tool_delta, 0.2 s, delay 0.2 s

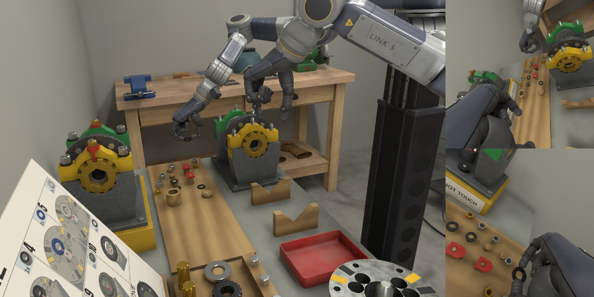R -134 408 1044, -1 100 0, -98 -1 -19, 9, tips 18 29 107, 18 63 109, 6 44 64, -10 42 57, -22 41 52. L 88 216 689, 0 100 0, 73 0 -68, 28, tips 15 -17 124, 15 -76 125, 6 -44 74, -10 -40 66, -21 -39 60. Base. Camera 505, -2 39 92, 100 5 0

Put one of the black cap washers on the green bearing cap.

R498484471500501466491t500503498i500496498m500500500r500499501l501499501 L500500499500500500499t500500500i500501500m500500500l501500500 B500500500
